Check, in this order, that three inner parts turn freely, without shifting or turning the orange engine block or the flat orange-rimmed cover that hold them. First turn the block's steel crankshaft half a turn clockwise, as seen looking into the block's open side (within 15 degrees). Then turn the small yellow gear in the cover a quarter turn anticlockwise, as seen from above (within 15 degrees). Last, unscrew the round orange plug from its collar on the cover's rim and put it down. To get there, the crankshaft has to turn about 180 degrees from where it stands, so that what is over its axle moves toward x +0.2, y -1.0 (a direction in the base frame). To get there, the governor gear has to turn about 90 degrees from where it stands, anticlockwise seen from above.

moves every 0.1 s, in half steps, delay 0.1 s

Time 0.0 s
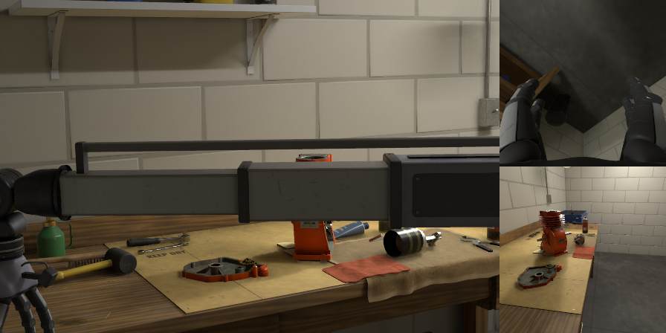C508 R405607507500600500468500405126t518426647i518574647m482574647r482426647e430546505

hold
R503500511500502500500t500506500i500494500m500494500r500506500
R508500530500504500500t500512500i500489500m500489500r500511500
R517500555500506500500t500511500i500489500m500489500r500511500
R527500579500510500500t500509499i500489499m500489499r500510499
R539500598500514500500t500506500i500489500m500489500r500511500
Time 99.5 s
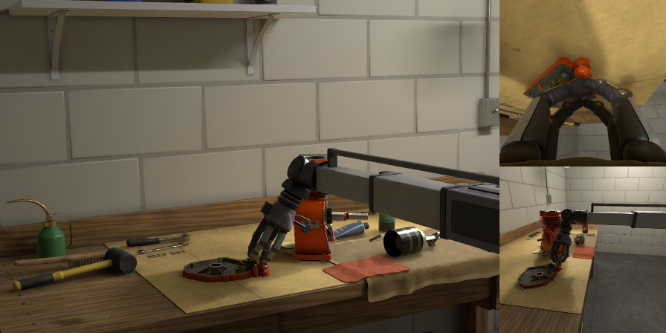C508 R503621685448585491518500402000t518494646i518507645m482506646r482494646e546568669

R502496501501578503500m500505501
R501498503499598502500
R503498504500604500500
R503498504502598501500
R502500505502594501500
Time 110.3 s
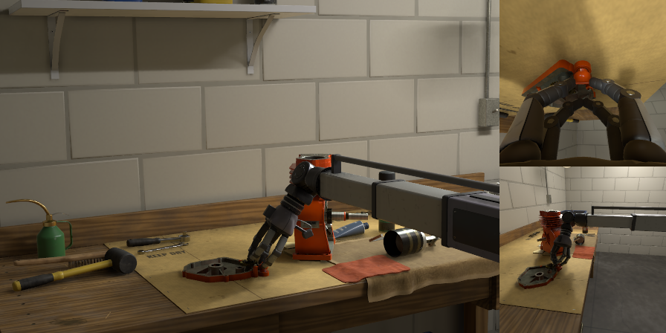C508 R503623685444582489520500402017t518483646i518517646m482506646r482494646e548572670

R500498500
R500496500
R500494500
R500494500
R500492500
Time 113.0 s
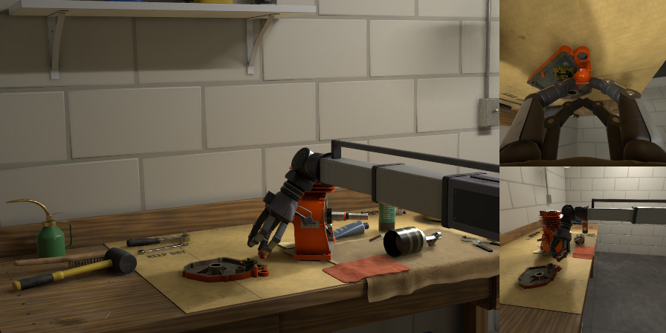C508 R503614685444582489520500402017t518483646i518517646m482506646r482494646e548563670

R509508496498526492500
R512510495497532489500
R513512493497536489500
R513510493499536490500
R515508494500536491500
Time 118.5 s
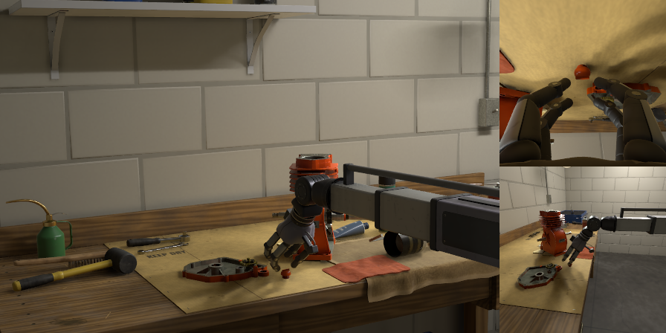C508 R519621682471582549414500449034t518475647i518525646m482525647r482475647e549570630

R500440500e506452494
R500442500e505454496
R500446500e504454497
R500446500e501454498
R500446500e501454498
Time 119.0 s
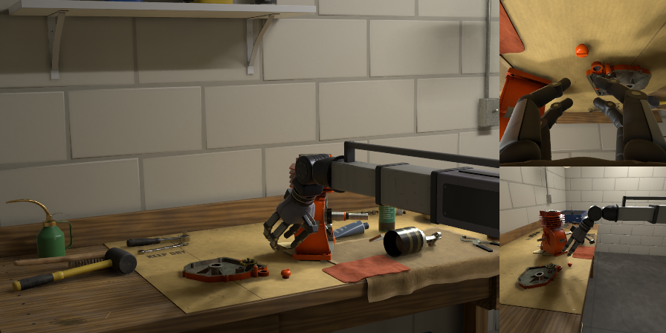C508 R519609682471581550414500449034t518475647i518525646m482525647r482475647e550560630

R500446500e501454498
R500450500e499454502
R500464500e497458505
R500480500e498476503
hold
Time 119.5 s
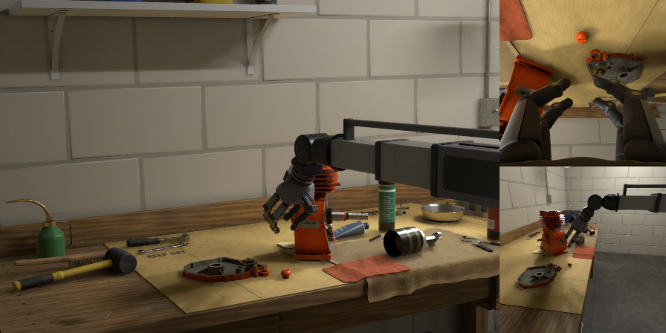C508 R519598682471582549414500449034t518475647i518525646m482525647r482475647e549547630

hold
hold
hold
hold
hold
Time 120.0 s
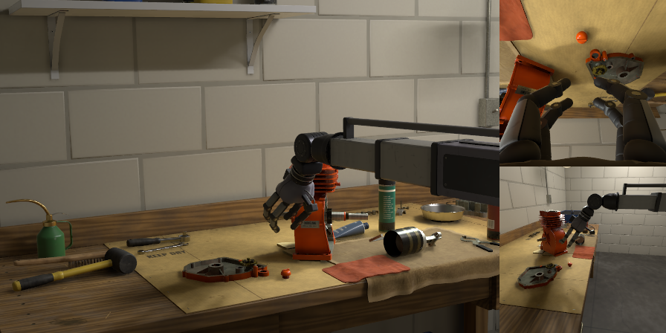C508 R519598682471582549414500449034t518475647i518525646m482525647r482475647e549547630

hold
hold
hold
hold
hold
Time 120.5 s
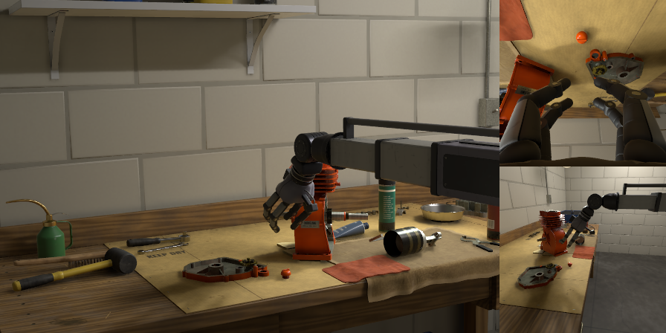C508 R519598682471582549414500449034t518475647i518525646m482525647r482475647e549547630

done
